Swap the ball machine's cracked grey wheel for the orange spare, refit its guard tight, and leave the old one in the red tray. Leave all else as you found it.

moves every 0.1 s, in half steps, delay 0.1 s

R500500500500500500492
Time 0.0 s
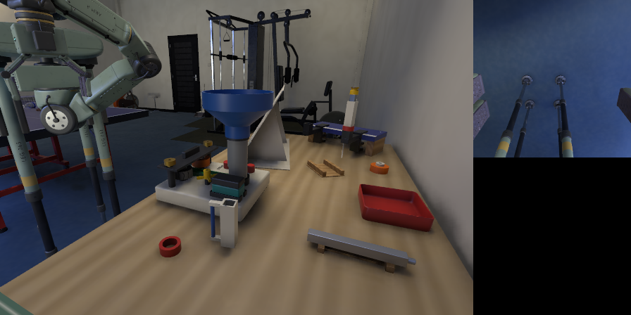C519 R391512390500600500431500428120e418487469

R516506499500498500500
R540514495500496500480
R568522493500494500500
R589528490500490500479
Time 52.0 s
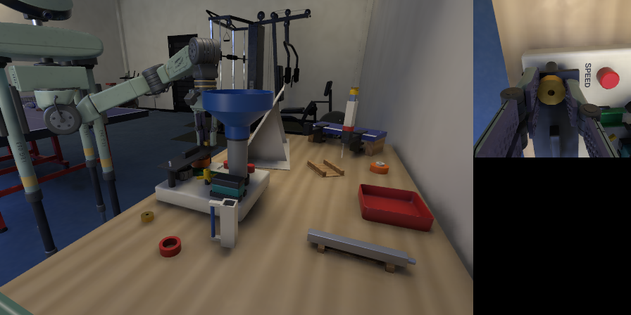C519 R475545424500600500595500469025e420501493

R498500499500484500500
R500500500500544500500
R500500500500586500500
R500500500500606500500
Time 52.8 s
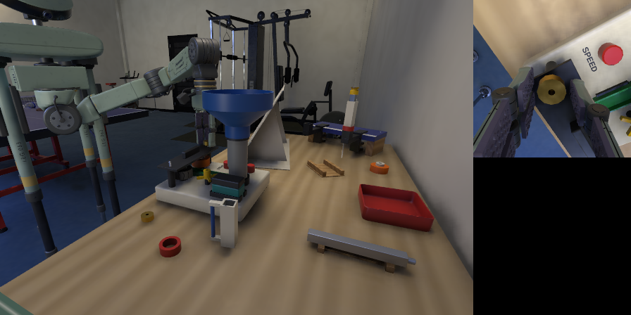C519 R475545423500600500543500410036e422507493

R500500500500610500500
R500500500500610500500
R500502500500602500480
R500500500500562500500
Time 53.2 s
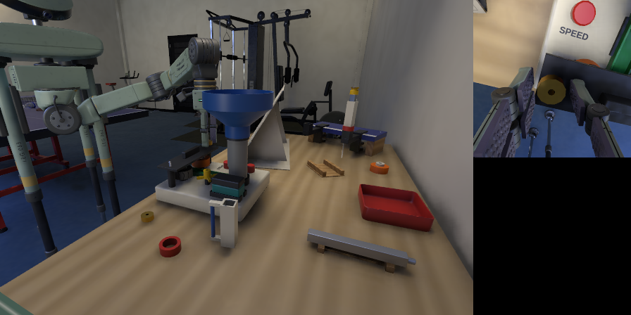C519 R475545424500600499466499406036e423511493

R500500500501516498500
R500500500501458498500
R499500497500414500500
R501500498499392502500
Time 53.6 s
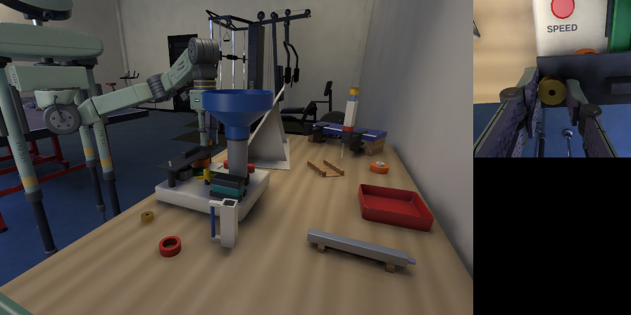C519 R475545424501600500468500405026e423510493

R501500498500388500500
R501500498500390500500
R500500500500390500500e490474502
R500500500500390500500
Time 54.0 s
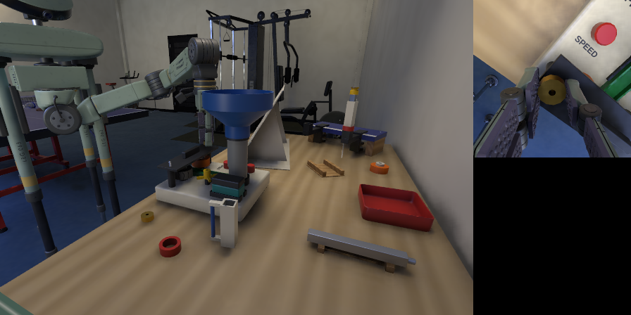C519 R475545424500600500545500411025e421506493

R500500500500388500500
R500500500500390500500
R500500500500396500511
R500500500500436500500
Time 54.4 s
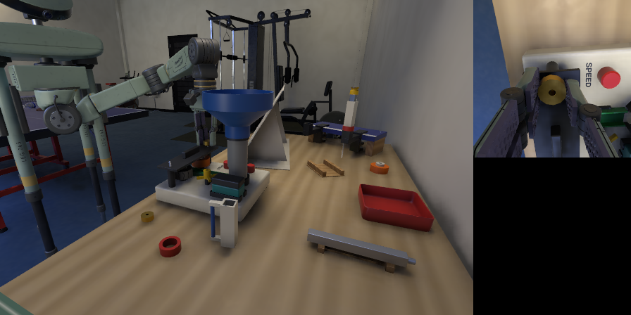C519 R475545424500600500595500470025e420501493

R500500500500486500500
R500498500500544500500
R500500500500586500500
R500500500500606500500
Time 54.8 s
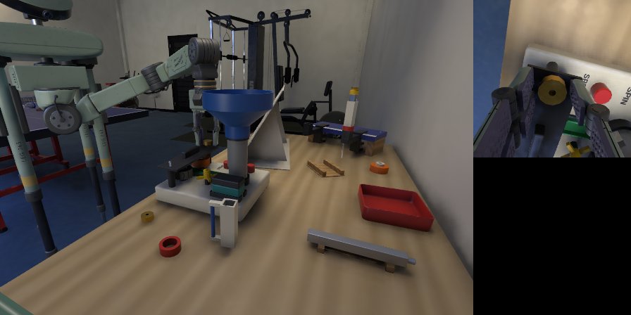C519 R475545424500600500594500467036e420503493

R500500500500610500500
R498500499500610500500
R500500500500610500500
R500500500500610500500
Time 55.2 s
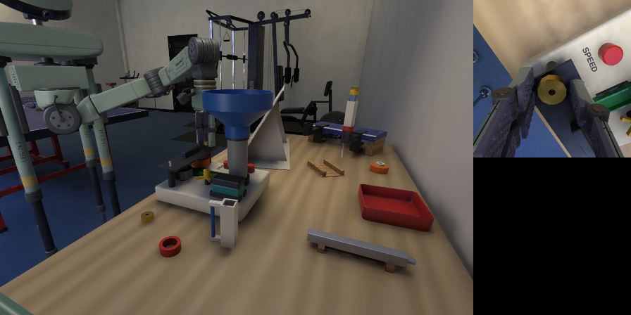C519 R475545424500600500543500410036e422507493

R500500500500612500500
R500502500500610500500
R500502500500604500480
R500500500500562500500
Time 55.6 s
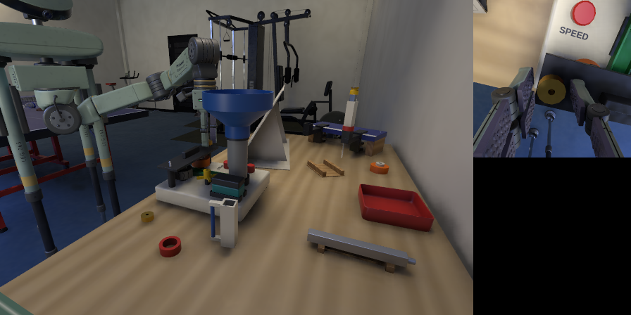C519 R475545424500600499465500406036e423511493

R500500500500512500500
R500500500500458500500
R500500500502414501500
R500500500502394501500
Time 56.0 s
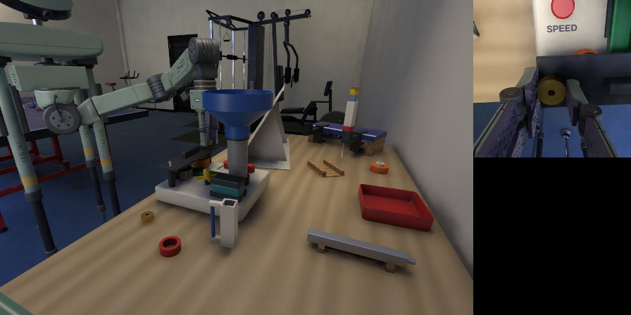C519 R475545424500600500469500405026e423510493

R500500500500392500500
R500500500500390500500
R500500500500388500500
R500500500500388500500
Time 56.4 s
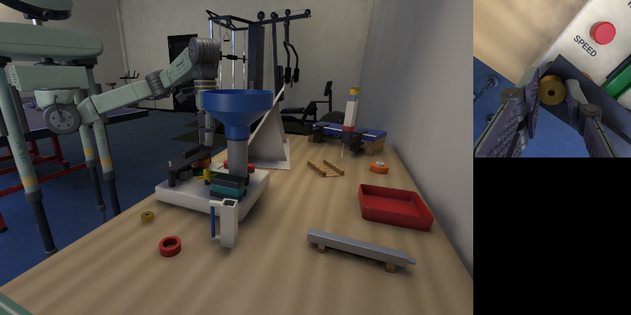C519 R475545424500600500546500411025e422507493

R500500500500392500500e488472501
R499500502500392500500
R499500502500396500500
R497500501500434500500
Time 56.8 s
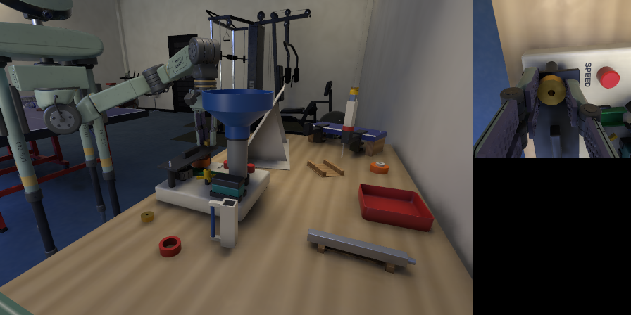C519 R475545424500600500595500469025e420501493

R498500499500474500500
hold
hold
R500500500500502500510
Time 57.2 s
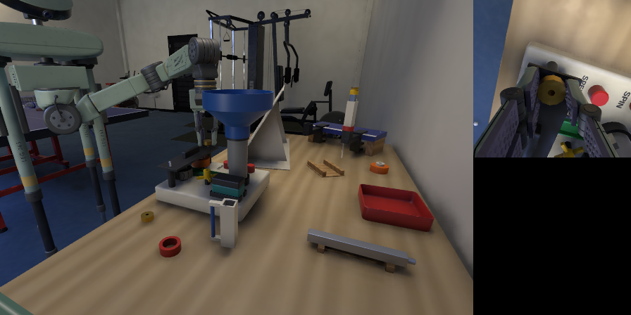C519 R475545424500600500599500489025e419501493

R500500500500510500500
R500500500500546500500
R500500500500582500500
R500500500500600500500
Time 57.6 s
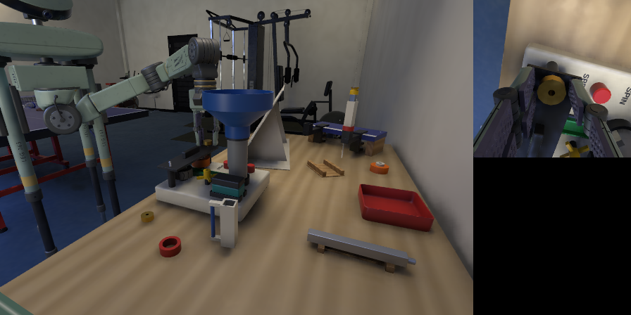C519 R475545424500600500595500468036e420503493

R500500500500594500480
R498500499502560501500
R500500500500514500500
R500500500500468500500
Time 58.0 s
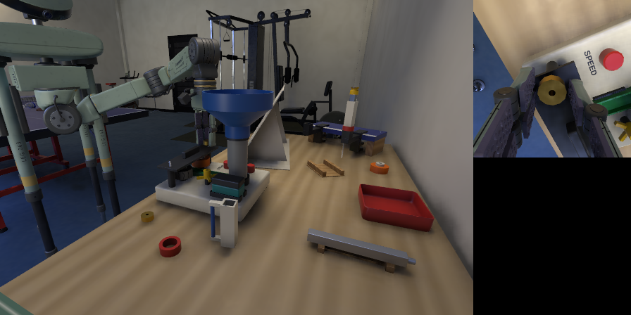C519 R475545423500600500565500424028e421505493

R500500500500434500500
R500500500500418500500
R500500500500418500500
R499496502500434500500
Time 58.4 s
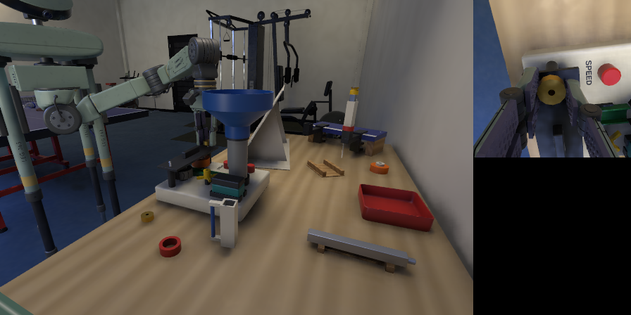C519 R475545424500600500592500461026e420502493

R500494500500454500500
R500494500500476500500
hold
R500500500500498500500
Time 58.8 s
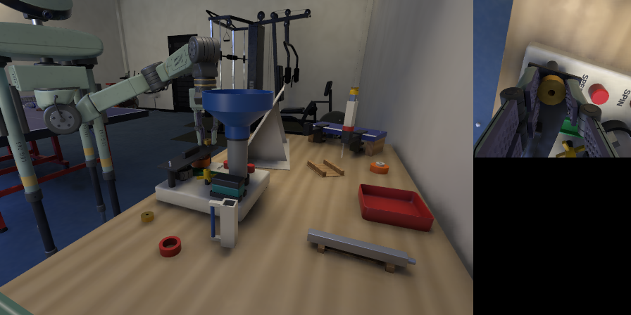C519 R475544424500600500599500489025e419501493

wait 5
R500500500
hold
hold
R500490500
R501482503
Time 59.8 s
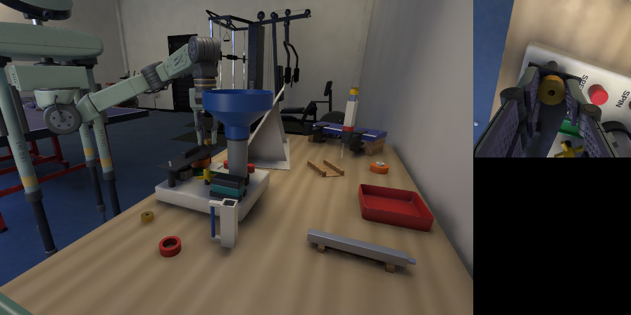C519 R475544424500600500599500490025e419501493

R506478514500496500500
R513482528500492500500
R522500551500484500500
R530522566500476500500
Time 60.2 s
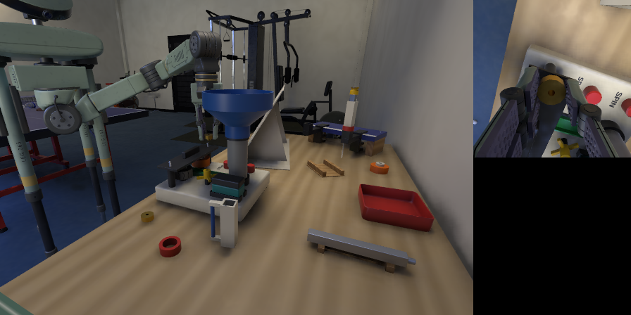C519 R477540428500600500600500493025e418499495

R533552569500472500500
R529572563500470500500
R520586545500470500500
R514588531500472500500
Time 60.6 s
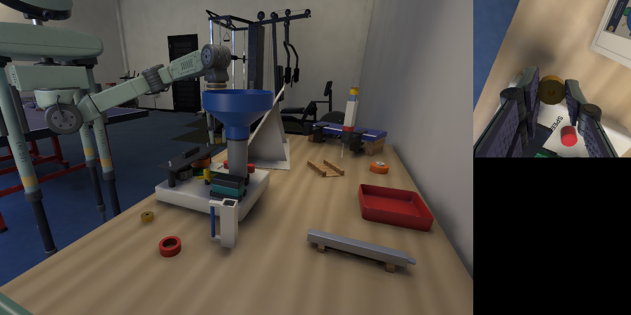C519 R483552441500600500599500514025e417506502

R506574514500480500500
R502556505501488498500
R500542500
R500532500
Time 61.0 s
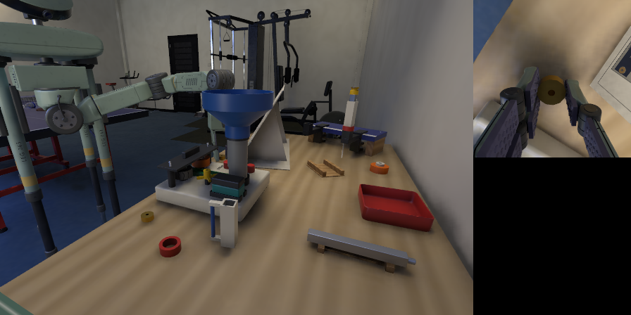C519 R484567444500600500596500527025e418511505

R500522500
R500512500
R500506500
R500504500500500500514
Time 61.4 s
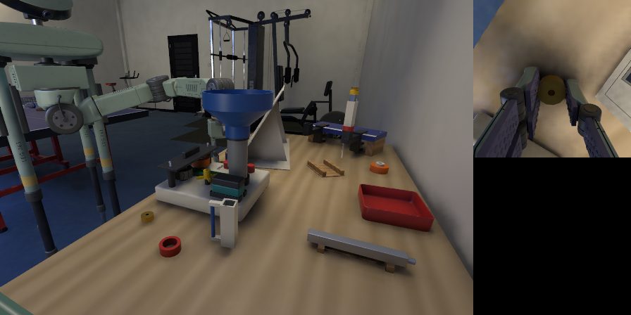C519 R485571444500600500596500527025e418513505

R500502500
hold
hold
hold
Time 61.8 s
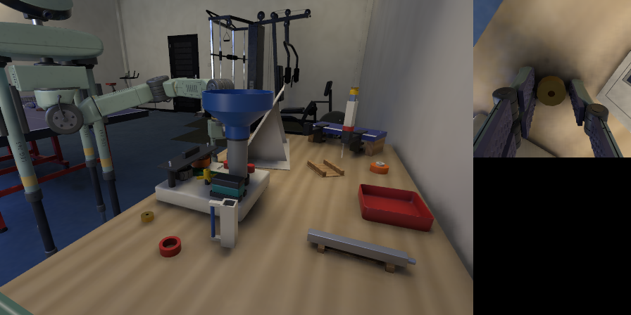C519 R485571444500600500596500527040e418513505

hold
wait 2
R500484500
R500468500
R498452499500504500500
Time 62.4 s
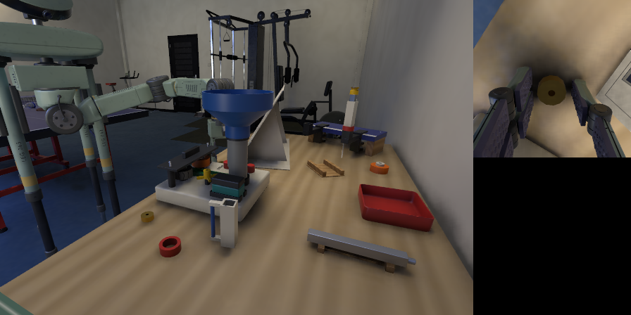C519 R485569444500600500596500527040e418511505

R497446496499510502500
R494430490500520500500
R489416481500530500497
R481412466500534500500
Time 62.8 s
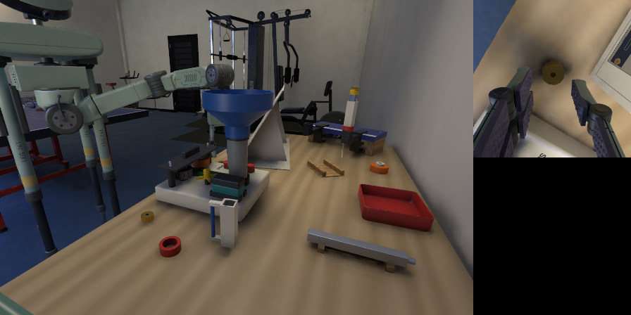C519 R484556443500600500599500517040e417505503

R473420451502536501496
R464434436502536501500
R460446423500536500500
R459462416500534500500
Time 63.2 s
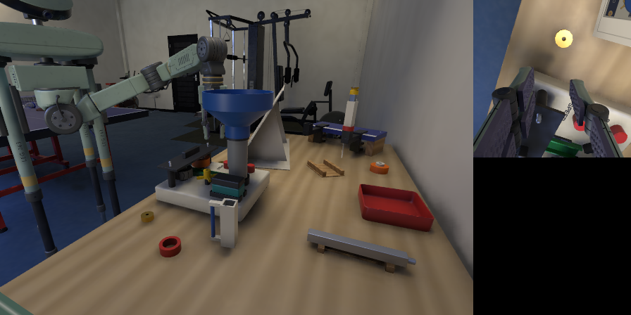C519 R477540432500600500600500491036e418499495

R461474410500534500497
R462486408500536500500
R465492412499532502500
R472496429499520502500
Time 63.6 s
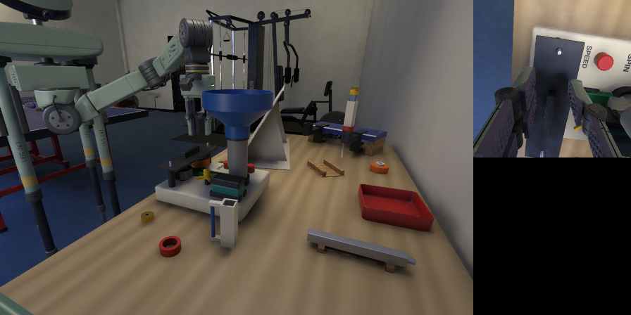C519 R469535413500600500594500466033e421497484

R482498445500510500500
R491498469
R498500490498502499500
R500500500
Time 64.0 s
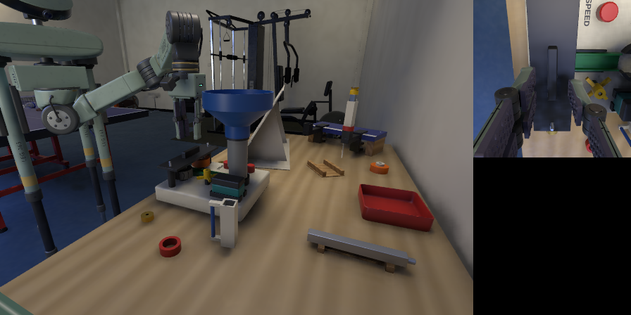C519 R466534403500600501591500459033e422497478

hold
R500502500
R500518500
R502536501
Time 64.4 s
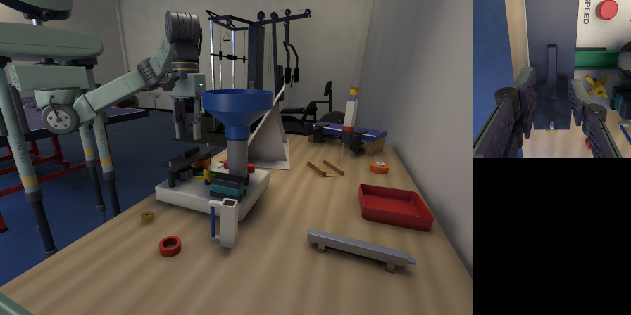C519 R466535403500600500591500458033e422498479

R502544501
R500542500
R500532500
R500522500500500500474
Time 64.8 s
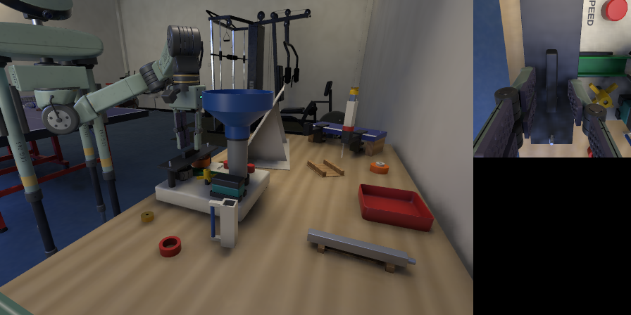C519 R466543403500600500591500459033e423501481

R500512500
hold
hold
R500500500
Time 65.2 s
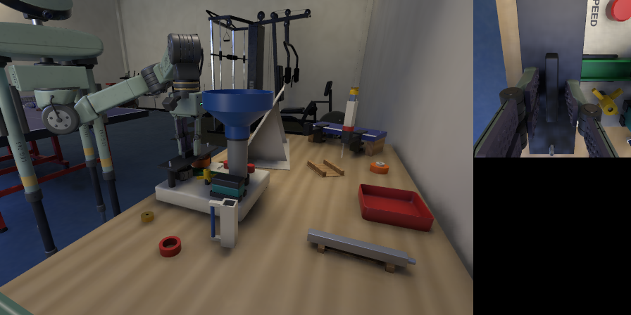C519 R466546403500600500591500459018e424502481

hold
hold
hold
hold
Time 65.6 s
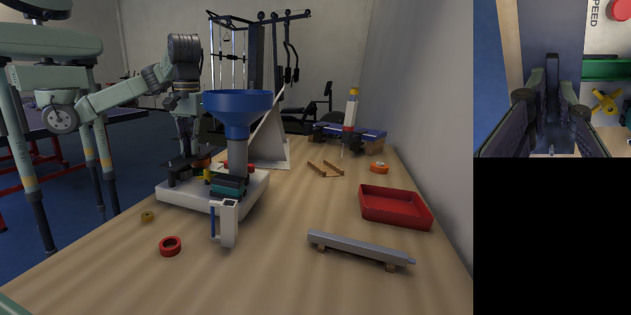C519 R466546403500600500591500459012e424502481

R500492500
R500482500
R500472500
R499470497
